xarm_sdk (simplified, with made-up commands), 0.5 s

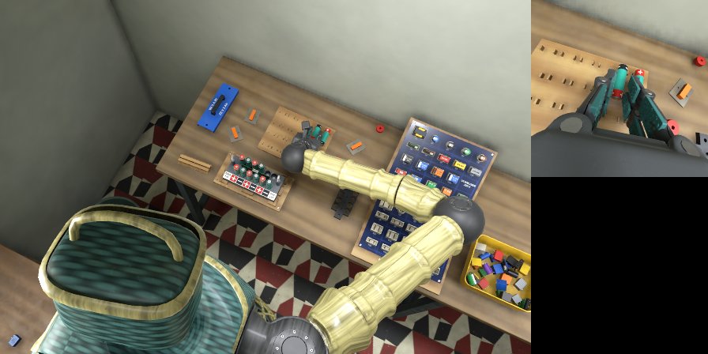R 758 -100 839, 70 -8 -71, -11 -99 0, 22. Base. Camera 64 -168 2269, 33 11 -94, 34 -94 1
arm.set_servo_cartesian([758.5, -99.8, 839.1, 179.8, -45.0, -6.4])
arm.set_gripper_position(169)
base.move(0.0, 0.0, 0.0)

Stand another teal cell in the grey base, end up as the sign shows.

arm.set_servo_cartesian([758.4, -99.2, 843.7, 179.8, -44.7, -6.4])
arm.set_gripper_position(1)
